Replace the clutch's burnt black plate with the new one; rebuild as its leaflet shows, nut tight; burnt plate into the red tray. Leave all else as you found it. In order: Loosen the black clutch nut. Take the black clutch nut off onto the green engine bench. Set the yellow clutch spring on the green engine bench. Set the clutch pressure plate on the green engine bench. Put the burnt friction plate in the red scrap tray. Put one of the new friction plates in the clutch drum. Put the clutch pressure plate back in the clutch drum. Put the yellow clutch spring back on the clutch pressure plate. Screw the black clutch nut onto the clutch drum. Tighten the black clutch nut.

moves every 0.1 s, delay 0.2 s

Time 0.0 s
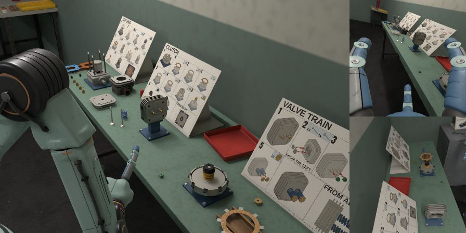C529 R464639432488507599597523510142t500418647i571541647m429541647e444553381

hold
B504500504
B515501515
B529502529
B541503541
B551504551
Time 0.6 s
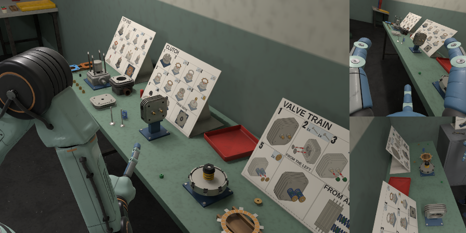C529 R467639436484507598596522514142t500418647i571541647m429541647e450553385

B557505557
B560505561
B558505559
B553505553
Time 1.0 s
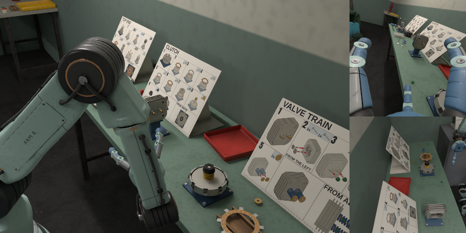C529 R483639457467507594592523530142t500418647i571541647m429541647e474553404

B544504545
B532502533
B518501519
hold
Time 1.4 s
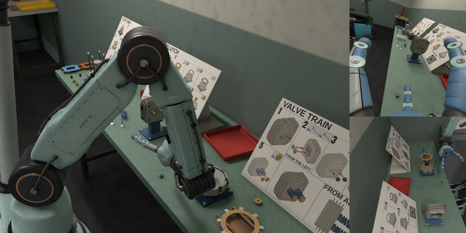C529 R492639476454507589587523543142t500418647i571541647m429541647e490553422

hold
hold
hold
hold
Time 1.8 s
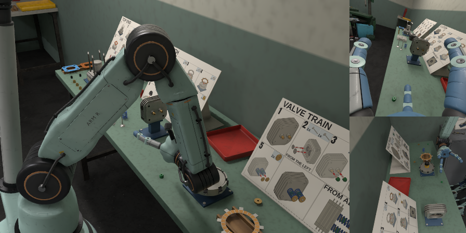C529 R492639477453507588587523544142t500418647i571541647m429541647e491553423

hold
hold
R498499499497498501500t500503500i497498500m503498500
R496497499494496502500t500512500i490494500m510494500
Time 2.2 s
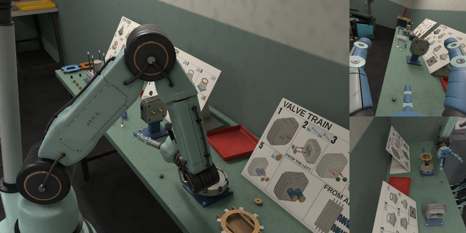C529 R492639477453507588587523544142t500418647i571541647m429541647e491553423

R493496499490494503500i490494500m510494500
R492495498487492504500t500510499i491495499m509495499
R492496496485491504500t500507499i491495499m509495499
R493497495484492504500t500506500i490495500m510495500
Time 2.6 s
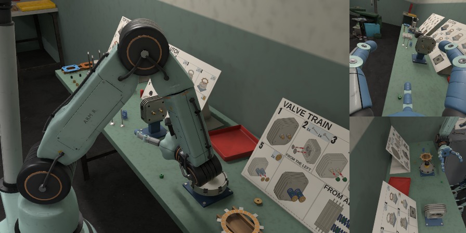C529 R489638476444519581581535548120t500432646i559534647m441534647e486549424

R495498494483493503500t500505500i489494500m511494500
R497499494483493501500t500506500i489494500m511494500
R498500493483494500500t500507500i490494500m510494500
R500501492483495500500t500508500i490494500m510494500
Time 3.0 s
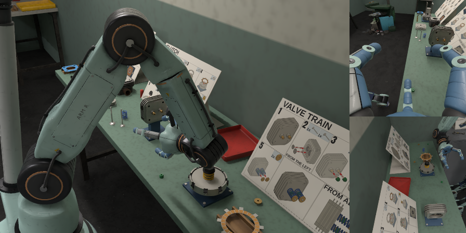C529 R486638473436534569575548546099t500438646i548528647m452528647e478544424

R503502491482496499500t500509500i490494500m510494500
R505503491482496498500t500509500i490494500m510494500
R507504491482497497500t500509500i496497500m504497500
R509505491482498495500t500512500i496497500m504497500
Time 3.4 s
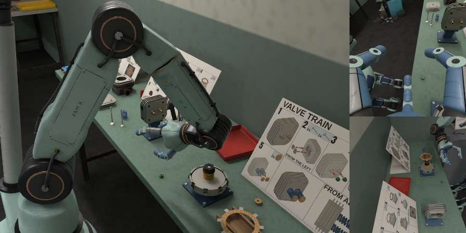C529 R487639469433552553573558537074t500448646i536521647m464521647e473541425

R511505491483500494500t500512500i497498500m503498500
R513505492483501494500t500502500i495497499m505497499
R516506492483501492500t500512497i481489494m519489494
R518507492484502491500t500505499i495497499m505497499
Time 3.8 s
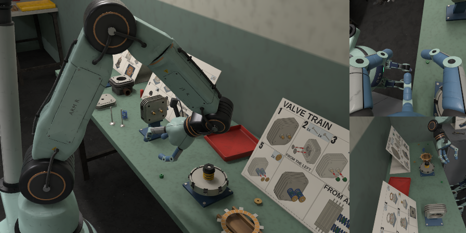C529 R493642464437569536578559521059t500461647i532518646m468518646e470539426

R520506493485503490500t500515496i486492495m514492495
R522506494485503489500t500498502i510506503m490506503
R524505496486504488500t500496502m491506503
R526505497488505487500
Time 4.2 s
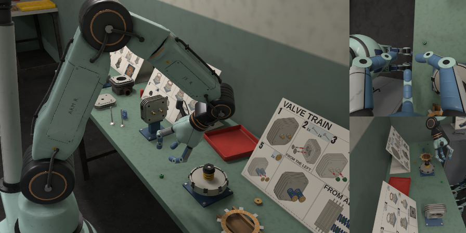C529 R502645461450584520586550506034t500471644i520511643m480511643e468539427

R527505497489506486500i505503501
R528505498490506486500m498501500
R530504501491506485500
R530503503492507484500
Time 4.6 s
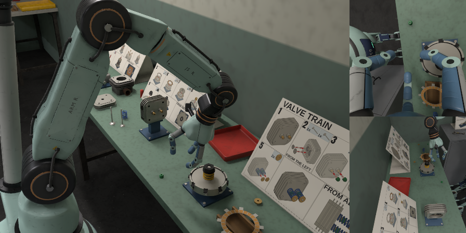C529 R516648459472596507595528489056t500464647i531518647m469518647e467538428

R529502504494507484500
R528501504496507485500
R522501503497505489500
R514501503498503492500
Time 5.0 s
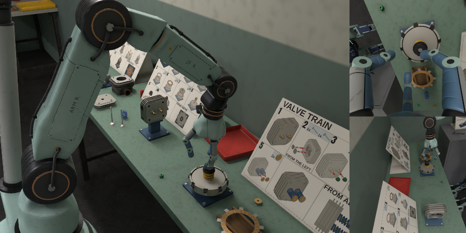C529 R530649461494600501597506478056t500464647i531518647m469518647e467539429

R507500502
R502500501500501498500
R500500500
hold
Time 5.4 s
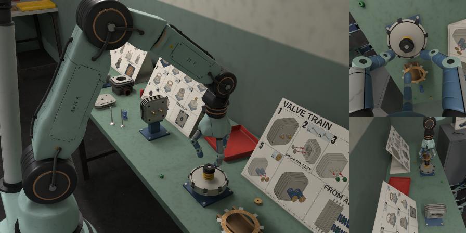C529 R533649462500600500597500476056t500464647i531518647m469518647e467539430

hold
hold
R500501501500519500500
R499501501500539501500
R499501501500546501500
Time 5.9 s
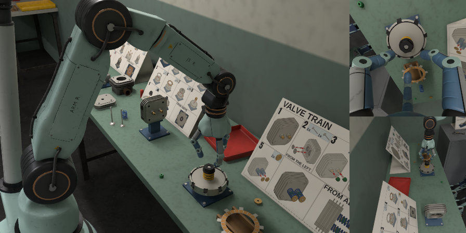C529 R532649462500600500596500472056t500464647i531518647m469518647e467539430

R500501501500547500500
R499501502500547500500
R499501502501547500500
R499502501501546500500
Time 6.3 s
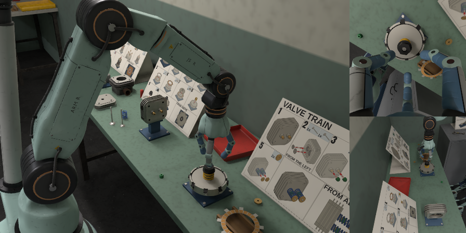C529 R532650462500600500555500417056t500464647i531518647m469518647e467539430

R499502501500546500500
R499501501500547500500
R499501502500543500500
R500500501500526501500
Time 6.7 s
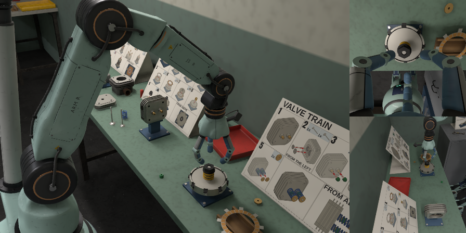C529 R532650463500600500487500401056t500464647i531518647m469518647e467539430

R500500500500509500500
hold
R500500500500500500500
R500501501t500505500i496498500m504497500
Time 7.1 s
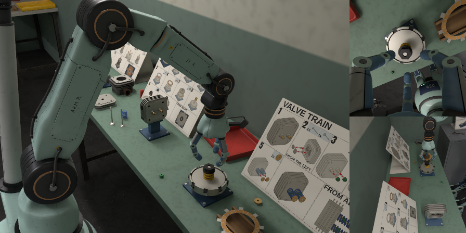C529 R532650463500600500456500410056t500464647i531518647m469518647e467539430

R499507502
R498513504t500505500i496498500m504498500
R498518504499500501500t500501500i499499500
R499520503t500505498i494497498m506497498
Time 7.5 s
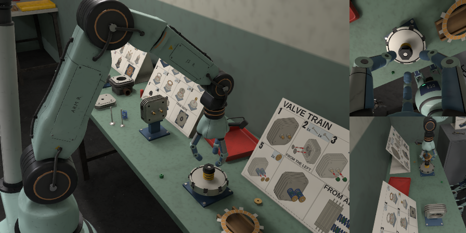C529 R531652464500600500456500410048t500469647i528516646m472516647e468540431

R500517502t500501500i498499500m502499500
R500513501t500504499i496498499m504497499
R500508500t500502501i498499501m502499501
Rt500506501i495497501m504498501
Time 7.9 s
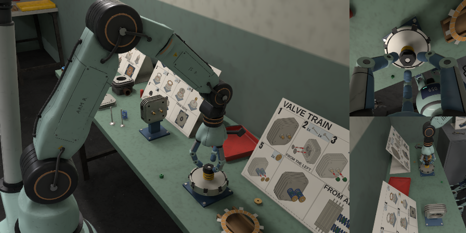C529 R531660465499600499456499410041t500472646i525514646m476514646e472542434

Rt500503499i495497498m505497498
Rt500503500i497498500m503498500
Rt500504500i496498500m504498500
Rt500503501i498499501m502499501
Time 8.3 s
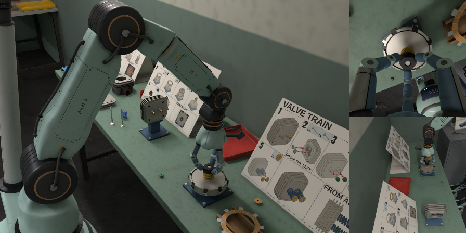C529 R531661465499600499456499410031t500476646i520511645m480512646e472543434

Rt500504501i497498501m501500501
Rt500502499i497498499m504498499
R500501500500497500500t500507496i491495495m510494495
R500501500500479500500t500509495i487493493m513492493
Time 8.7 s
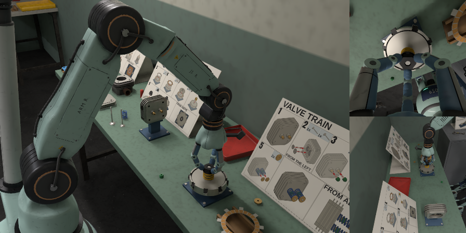C529 R531661465499600499456499410028t500479647i519511647m481511647e472543434

R500500500500459500500t500507497i491494495m510494495
R500500500500451500500m511496495
R500500500500450500500t500507497
R500500500500449500500t500509496i490493495m513495494
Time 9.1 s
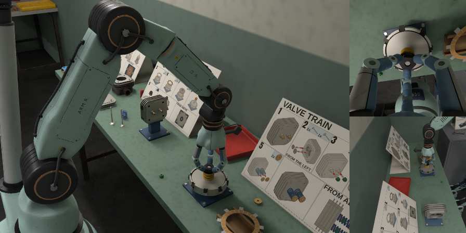C529 R531662465499600499506499400026t500479646i517511646m481510646e472543434

R500500500500449500500t500510496i489492494m514494494
R500500500500449500500t500511495i488492493m515493493
R500500500500449500500
R500500500500449500500
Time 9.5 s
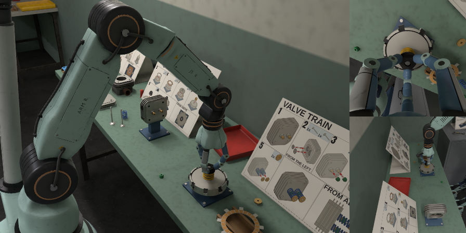C529 R531662465500600499580499440025t500480646i517510646m482510646e472543434

R500500500500449500500
R500500500500450501500
R500500500500449501500
R500500500500449500500
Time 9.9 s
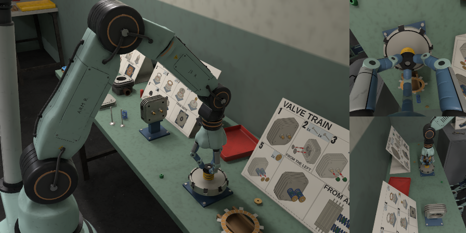C529 R531662465499600499599501513025t500480646i517510645m482510646e472543434

R500499500500449500500
R500499500500448500500
R501500500500449500500
R500500500500450500500
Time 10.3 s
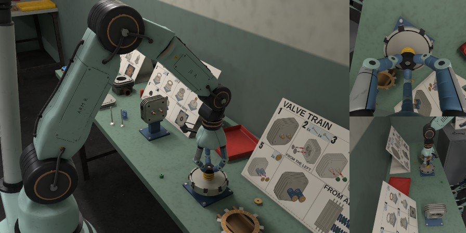C529 R531661465500600499568501573025t500480646i517510645m482510646e472542434

R500499500500449500500
R500500500500449500500
R500500500500449500500
R500499500500449500500
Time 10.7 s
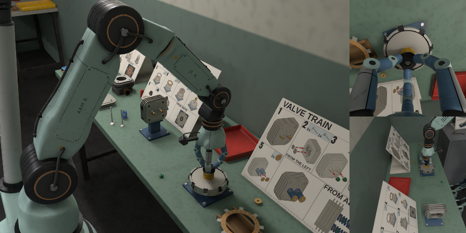C529 R531661465500600499498501600025t500480646i517510645m482510646e472542434

R500500500500449500500
R500500500500449500500
R500499500499449500500
R500500500499449500500i488491494m515494493
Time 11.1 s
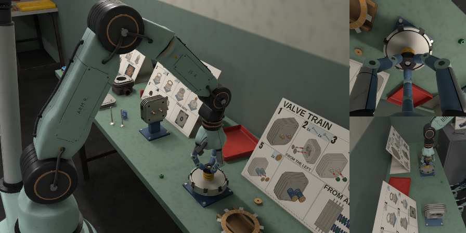C529 R531661465500600500429500570025t500480646i517510645m482510646e472542434

R500500500500449500500
R500500500500449500500
R500500500500452500500
R500500500500471500500
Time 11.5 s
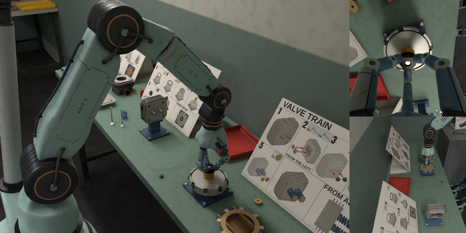C529 R531661465500600499400500500025t500480646i518510646m482510646e472542434

R500500500500490500500
hold
hold
R500500500500502500500t500508497i490493495m511495495
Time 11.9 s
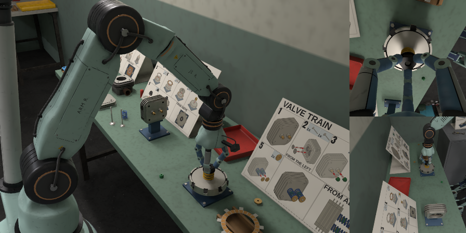C529 R531661465500600499404500473025t500480646i518510646m483511646e472542434

R500500500500504500500t500503499i497498499m504498499
R500500500500508500500t500499500i501501500m499500500
R500500500500515500500t500497500i502502500m497501500
R500500500500530500500t500495500i504503500m495502500
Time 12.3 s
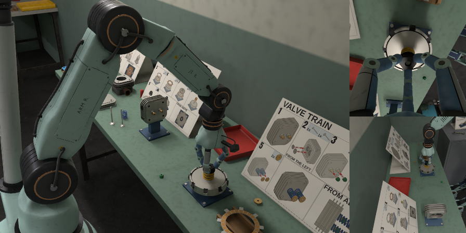C529 R531661465500600499402500480027t500479646i519510646m482511646e472542434

R500500500500544500500t500494500i505504500m494503500
R500500500500550500500m495502500
R500500500500551500500m497501500
R500500500500552500500
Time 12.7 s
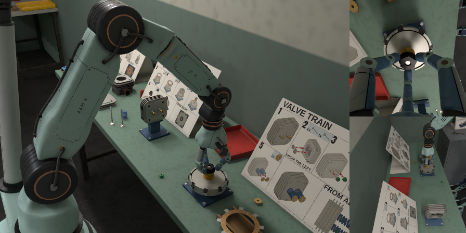C529 R531661465500600499408500538039t500473646i524514646m476514646e472542434

R500500500500552500500
R500500500500551500500
R500500500500551500500
R500500500500551500500
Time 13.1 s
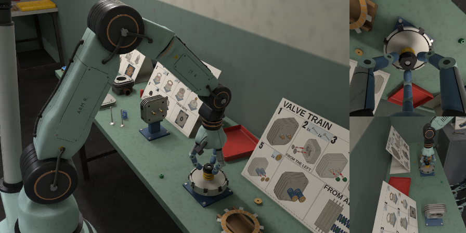C529 R531661465500600499470501596041t500472646i525514646m475514646e472542434

R500500500500552500500
R500500500500551500500
R500500500500550500500
R500500500500551500500
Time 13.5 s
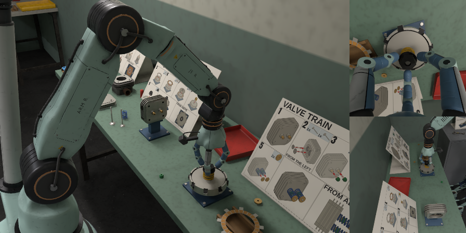C529 R531661465500600499538501593041t500472646i525514646m475514646e472542434

R500500500500551500500
R500500500501552500500
R500500500501551500500
R500500500500551500500
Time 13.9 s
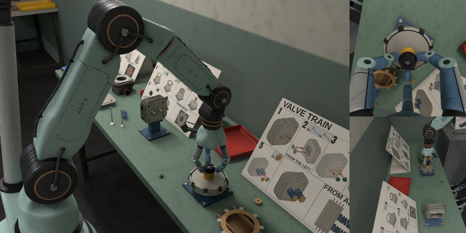C529 R531661465500600499592501539041t500472646i525514646m475514646e472542434

R500500500500551500500
R500500500500551500500
R500500500500552500500
R500500500500551500500
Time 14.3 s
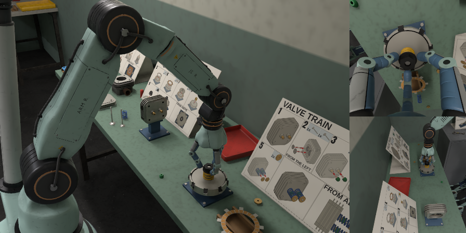C529 R531661465500600499589500454041t500472646i525514646m475514646e472542434

R500500500500551500500
R500500500500551500500
R500500500500552500500
R500500500500551500500
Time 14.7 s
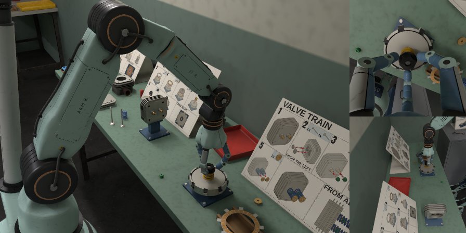C529 R531661465499600499540500408041t500472646i525514646m475514646e472542434

R500500500500547500500t500505500i496498500m505498500
R500500500500531500500t500501500i499499500m501500500
R500500500500512500500t500504499i494496498m506497498
R500500500500503500500t500504500i497498500m504498500
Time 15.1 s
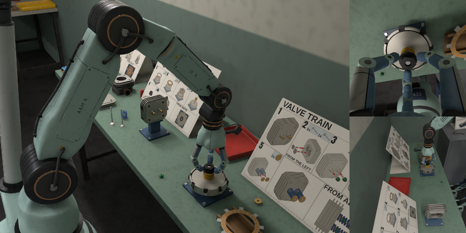C529 R531661465499600500476499403036t500475646i523513646m478513646e472542434

R500500500500497500500t500503501m503498501
R500500500500477500500t500503501i498499501m502499501
R500500500500457500500t500504501i497499501m503498501
R500500500500449500500t500504500i496498501m501500500
